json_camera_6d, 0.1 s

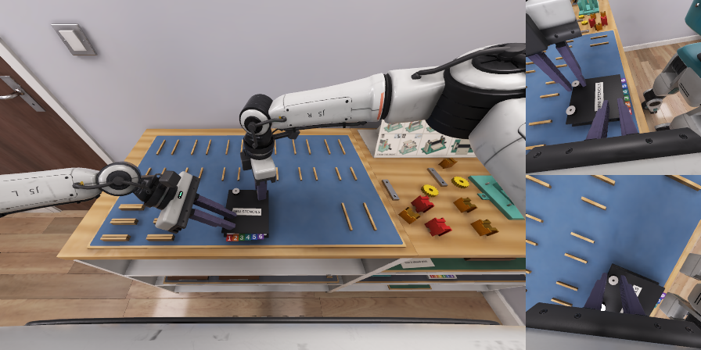R -8 49 539, 0 64 77, 24 75 -62, 30. L -89 123 476, 71 46 54, -1 77 -64, 20. Base. Head 0 50. Camera 1354, 0 -64 -77
{"right": {"position": [-0.008, 0.049, 0.539], "rotation": [0.972, -0.183, 0.147, 0.235, 0.749, -0.620], "gripper": 0.030}, "left": {"position": [-0.089, 0.123, 0.476], "rotation": [0.705, -0.451, -0.547, -0.007, 0.768, -0.641], "gripper": 0.020}, "base": [0.000, 0.000, 0.000], "head": [-0.001, 0.874]}

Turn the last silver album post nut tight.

{"right": {"position": [-0.008, 0.049, 0.539], "rotation": [0.764, -0.497, 0.410, 0.645, 0.590, -0.487], "gripper": 0.030}, "left": {"position": [-0.089, 0.125, 0.478], "rotation": [0.708, -0.450, -0.544, -0.007, 0.767, -0.642], "gripper": 0.020}, "base": [0.000, 0.000, 0.000], "head": [0.002, 0.873]}
